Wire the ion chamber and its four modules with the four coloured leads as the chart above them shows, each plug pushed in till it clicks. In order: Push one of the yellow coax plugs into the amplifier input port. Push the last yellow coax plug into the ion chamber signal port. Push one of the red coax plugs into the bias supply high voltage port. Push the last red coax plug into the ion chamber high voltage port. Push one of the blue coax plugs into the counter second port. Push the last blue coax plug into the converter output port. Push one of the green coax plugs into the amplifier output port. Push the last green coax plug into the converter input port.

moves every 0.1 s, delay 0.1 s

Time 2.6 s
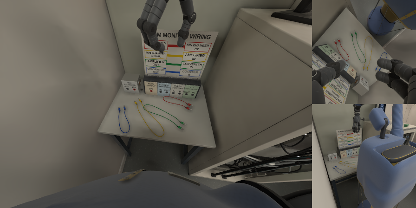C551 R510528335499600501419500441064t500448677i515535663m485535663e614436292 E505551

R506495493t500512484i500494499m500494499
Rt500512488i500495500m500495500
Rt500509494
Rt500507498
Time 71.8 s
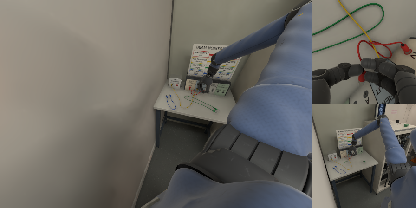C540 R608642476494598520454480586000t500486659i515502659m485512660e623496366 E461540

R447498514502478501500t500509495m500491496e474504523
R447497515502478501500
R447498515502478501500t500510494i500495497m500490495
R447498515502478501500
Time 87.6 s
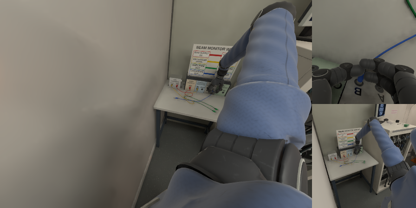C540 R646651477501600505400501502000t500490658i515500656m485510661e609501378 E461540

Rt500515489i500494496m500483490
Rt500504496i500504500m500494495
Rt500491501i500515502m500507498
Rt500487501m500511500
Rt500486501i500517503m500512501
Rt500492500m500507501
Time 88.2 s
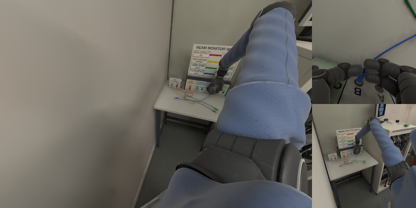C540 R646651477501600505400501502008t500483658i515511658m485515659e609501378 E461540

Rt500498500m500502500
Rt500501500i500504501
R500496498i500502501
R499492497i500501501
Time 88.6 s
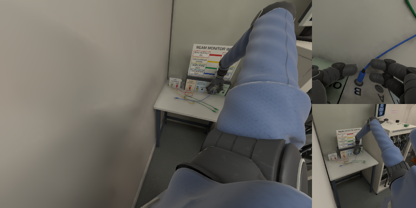C540 R646651476501600505400501502023t500476659i515521659m485522660e609501378 E461540

R496486492499500500500
R492479484498499501500i500499500
R483476479498495501500t500498500i500502500m500502500e490482498
R471480479497489500500i500502500e482481501
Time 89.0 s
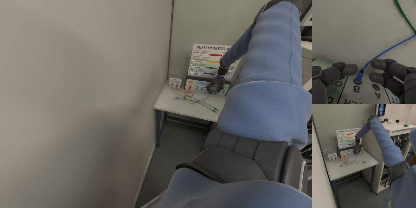C540 R644645472500600503400500501023t500477659i515522660m485522660e607492374 E461540

R459488484497483500500e476485506
R449496492498477500500
R445500497499474500500
R443501498500473501500
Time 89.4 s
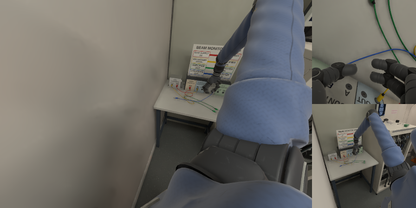C540 R628641467501600501403501476026t500475659i515524660m485524660e598484376 E461540

R442500497500473501500
R443499497500473501500e461497514
R442500498500472501500e463499513
R443501498500473500500e483503508
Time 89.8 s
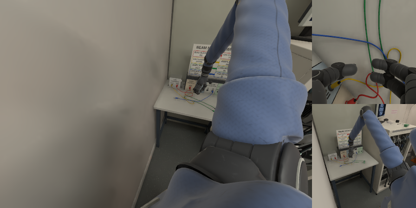C540 R602642467500600500421500439027t500475659i515524660m485524660e581478380 E461540

R442500498500473501500e501506504
R443500498500473501500e506509504
R444501498500473501500e499511507
R446502498500475500500e496513509
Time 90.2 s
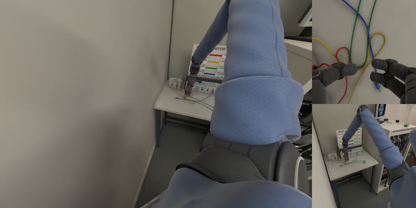C540 R577644466500600500454500411027t500475659i515524660m485524660e577477381 E461540

R455505498500479500500e495515511
R470512498500486501500e495517512
R483514499500492501500e501520512
R494512499e508520509
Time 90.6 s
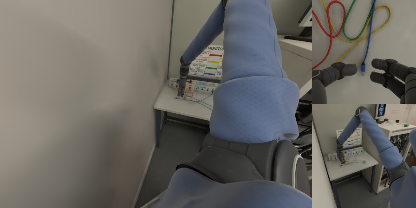C540 R558647466500600500484500401027t500475659i515524660m485524660e575481384 E461540

R500507498e508515506
Re504510504
R499498498501500500500
hold
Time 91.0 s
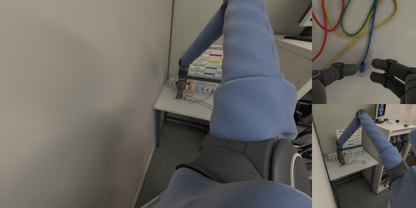C540 R556651466500600500486500401027t500475659i515524660m485524660e577485385 E461540

hold
R500504499
R500512499
R500516499500499500500
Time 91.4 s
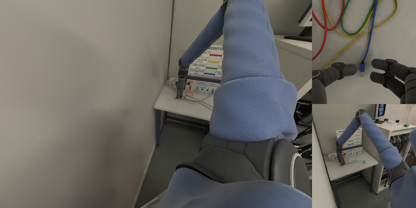C540 R556652466500600500486500401027t500475659i515524660m485524660e577486386 E461540

R499517499
R499512498
R500506498t500505500i500495500m500496500
R500500500t500506500m500495500
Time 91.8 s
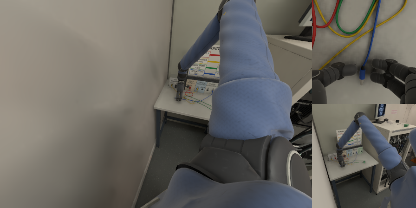C540 R556660466500600500487500401027t500475659i515524660m485524660e576491388 E461540

R500498501i500495500m500495500
Rt500503500i500495500m500495500
R500499499t500502500i500495500m500495500
Rt500503500i500495500m500495500
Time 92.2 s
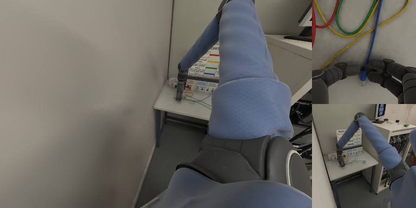C540 R556661467500600500487500401015t500481659i515518660m485518660e576492389 E461540

Rt500503500i500495500m500495500
Rt500504500i500495500m500495500
Rt500501500i500494500m500495500
Rt500499499i500494499m500500499
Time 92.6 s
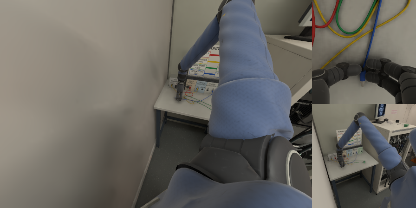C540 R556661467500600500487500401007t500484659i515513661m485513661e576492389 E461540

Ri500494499m500501499
Ri500494499
Rt500501500i500498500m500499500
Rt500504499i500498499m500497499
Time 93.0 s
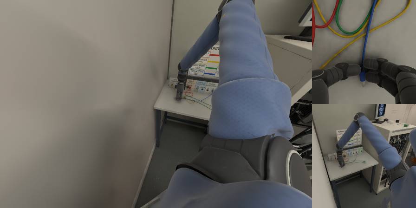C540 R556661467500600500487500401005t500482658i515507660m485513660e576492389 E461540

Ri500499498m500496499
Rt500504498i500498498
R500497498t500504498
Rt500505498i500497498m500496498
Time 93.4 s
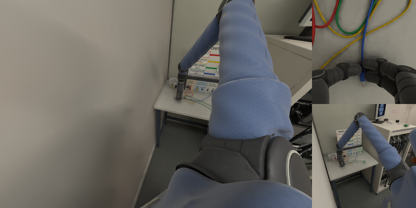C540 R556661466500600500487500401003t500484658i515506660m485512660e576491389 E461540

hold
Rt500506497i500496498m500495498
hold
Rt500506497i500496498m500494498
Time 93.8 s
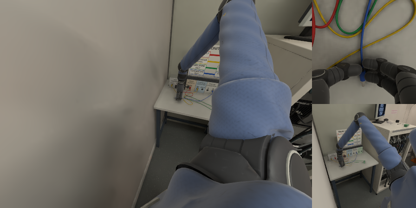C540 R556661466500600500487500401002t500485659i515506659m485512660e576491389 E461540

Rt500507496i500496498m500494497
Ri500495498m500493497
R500496498t500508496
R500493498i500495497m500492496
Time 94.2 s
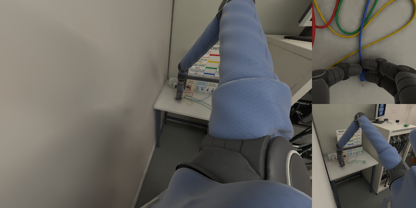C540 R556660466500600500487500401001t500485659i515504659m485511660e577491389 E461540

R501484499500501500500t500509495i500495497
R505476499500503500500t500510494i500494496m500491496
R518472497499509500500
R533473496497516501500t500511494i500493496
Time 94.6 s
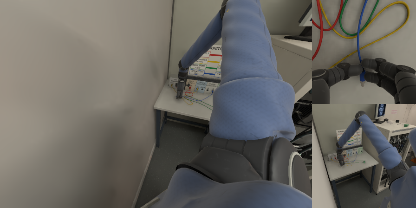C540 R557655466500600500485500401000t500485659i515504659m485511660e578488386 E461540

R548476496497523502500m500490495
R557481496497528503500t500511493i500493496
R560486496496529503500e543513486
R560489496496529503500t500512493i500492496m500489495
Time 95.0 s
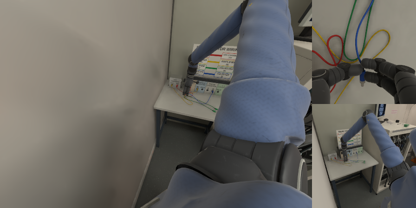C540 R580644465495600497449494414000t500486659i515503659m485511660e601487376 E461540

R558493496497529503500
R557497495498529503500t500513492i500492495m500488494
R556499494498528503500t500514491i500491494m500487494
R555499495498527503500
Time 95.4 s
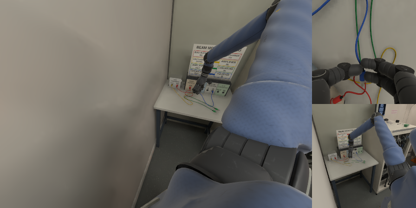C540 R603642464488599496420488441000t500486659i515502659m485511660e616492369 E461540

R555499495499527503500t500515490e523514488
R555499495500527503500e512503491
R557498494500528503500t500516490i500490494m500486493e509501492
R557499494501528504500e510504492
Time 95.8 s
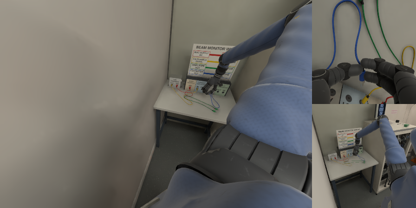C540 R627643462482598501404482479000t500486659i515502659m485510660e628496361 E461540

R552501496502525503500t500517489i500489493m500485492e516513491
R546503499502522502500e523523490
R533510504501515502500t500518488i500488492m500484492e521533497
R520514510501508501500
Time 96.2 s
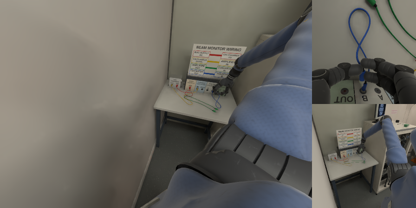C540 R653644461478597511405476520000t500486659i515502659m485510660e637502355 E461540

R509514511
R502509507t500519487i500487492m500483491
R500503502
Rt500516490i500490494m500486493
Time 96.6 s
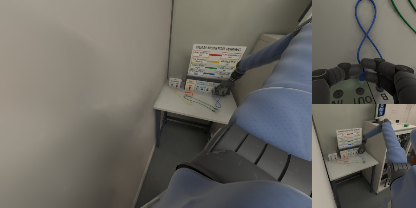C540 R656650465478597512406476524000t500486660i515502660m485510660e638508357 E461540

Rt500513492i500492495m500489494
Rt500511493i500494496m500491495
hold
hold
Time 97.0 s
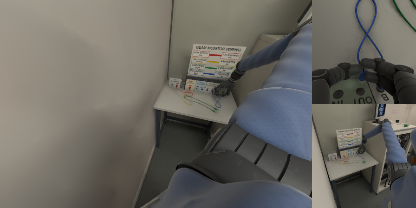C540 R657650466478597513406476524000t500486660i515502660m485510661e638508358 E461540

R499498499
R499498500
hold
hold
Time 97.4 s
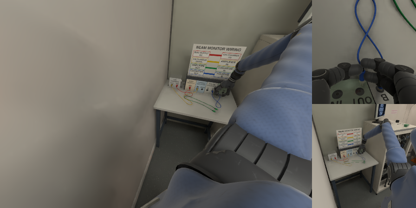C540 R656651466478597513406476524000t500486660i515502660m485510661e638508358 E461540

R499497498
hold
hold
hold
R501498502500502500500
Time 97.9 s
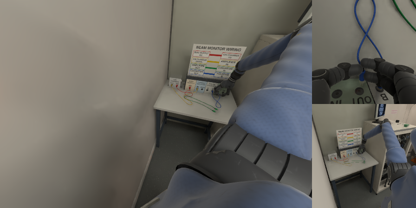C540 R656650466478597513406476524000t500486660i515502660m485510661e638508358 E461540

R502498505499504500500
R502498505499505500500
R501498505499504500500
R501497503
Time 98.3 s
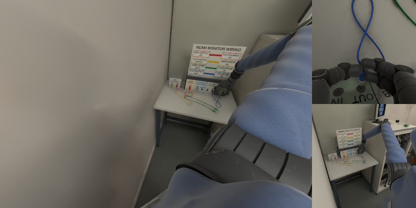C540 R657651468479597513407476529000t500486660i515502660m485510661e637510359 E461540

R500497501500501500500
R500498501
R501498502
R501498503
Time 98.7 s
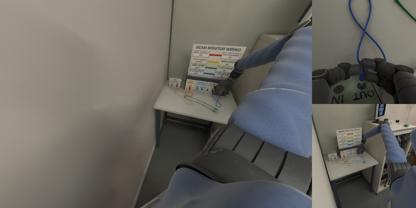C540 R657650470479597512408476531000t500486660i515502660m485510661e637512360 E461540

R501498504
R501498504t500513492i500492495m500488494
R501498505t500515490i500491493m500487493
R502497506t500517489i500489492m500485492
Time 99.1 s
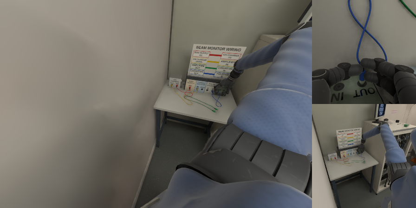C540 R658651472479597512408476531000t500486660i515502660m485511661e636514362 E461540

R502497507t500519487i500488491m500484491
R502498505t500520486i500486491m500482490
R501497503t500521485i500486490
R500497500
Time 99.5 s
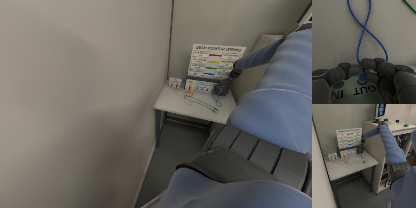C540 R659651474479597512408476531000t500486660i515502660m485511661e636515363 E461540

R499497498
R499497497
hold
hold
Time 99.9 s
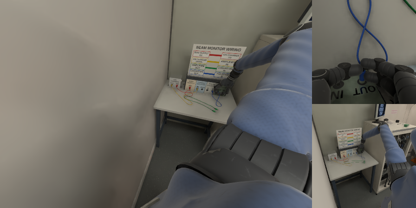C540 R658651473479597513408476531000t500486660i515502660m485510661e636514362 E461540

Rt500518487i500489492m500484491
Rt500508493i500501496m500495495
Rt500496498i500514500m500507499
Rt500490501i500519501m500511500
Rt500489501i500517502m500511501
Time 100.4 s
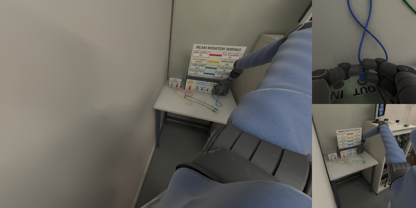C540 R658651473479597513408476531001t500486659i515506658m485512659e636514362 E461540

Rt500493500i500509501
Rt500498499i500503500m500502500
Rt500501499
R499496498
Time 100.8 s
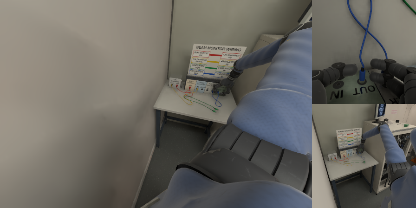C540 R658650473479597513408476531024t500476659i515522660m485522660e636514362 E461540

R499492497
R498487494499500498500
R496483490497500496500
R493482486495500492500t500498500i500502500m500502500
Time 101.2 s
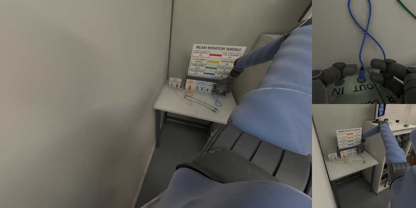C540 R658646471482598510407480532023t500477658i515522660m485522660e634509361 E461540

R491483482494501489500
R489486477492508488500
R487491473492518489500
R484495471493530492500e494493501
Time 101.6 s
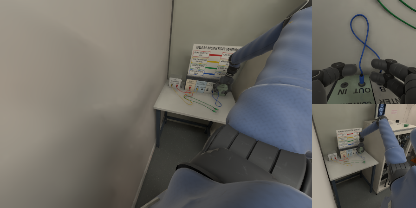C540 R655641463497600503409497541026t500475658i515524660m485524660e628499363 E461540

R481499467494542495500e505501496
R480501466495547496500e513509493
R480502465495549497500e517514491
R480502466494549499500e519518491
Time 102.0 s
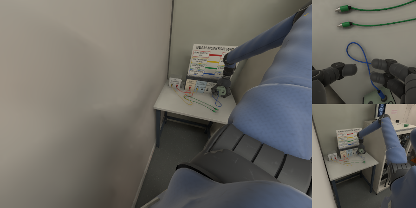C540 R647642449504600494452507587026t500475658i515524660m485524660e630495358 E461540

R481501467494547500500e520520491
R482502469494545500500e519519490
R483503472495541501500
R484504474495537502500
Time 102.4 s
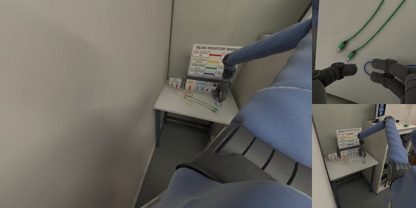C540 R639643435498599486520514597026t500475658i515524660m485524660e640499351 E461540

R488508479496529502500
R491514484497521501500
R495515491498512501500
R498512496
